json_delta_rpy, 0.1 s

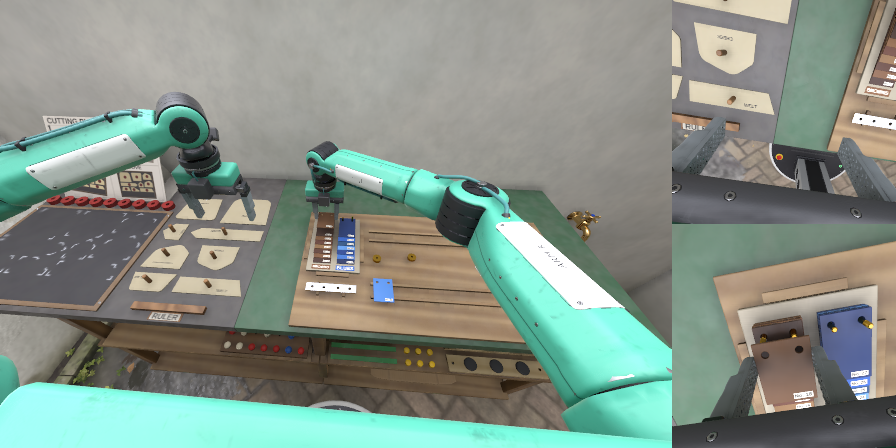R 693 80 902, 0 -1 -100, 0 -100 1, 53. L 509 286 1073, 0 0 -100, 0 -100 0, 110. Base. Camera 136 8 1449, 69 5 -72, 7 -100 0

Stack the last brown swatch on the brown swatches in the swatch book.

{"right": {"position": {"x": 2.1, "y": 0.7, "z": -1.1}, "grip": 0.38}}
